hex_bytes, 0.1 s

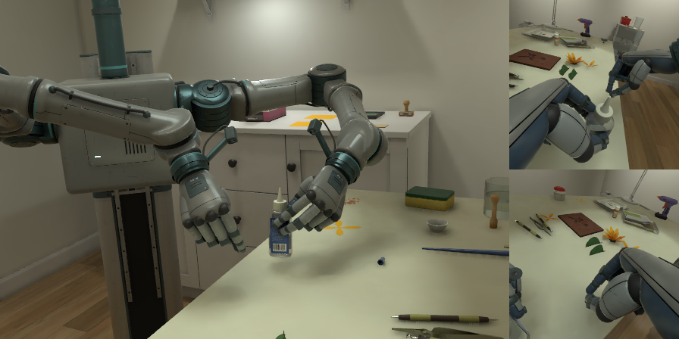R -46 325 798, 39 92 4, 10 0 -99, 0, tips 14 42 121, 19 53 119, 7 32 72, -8 29 66, -17 31 58. L 28 318 880, -77 64 3, 3 -1 100, 22, tips 15 -26 122, 24 -62 123, 6 -64 123, -8 -28 64, -17 -31 56. Camera 400, -1 24 97, 100 6 0

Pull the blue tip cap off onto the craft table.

800800800800800800FFF8008008007FF80D7FF8008008008008008008008008007F380080B800800800EBD800800800800800800800800800800800800800800800
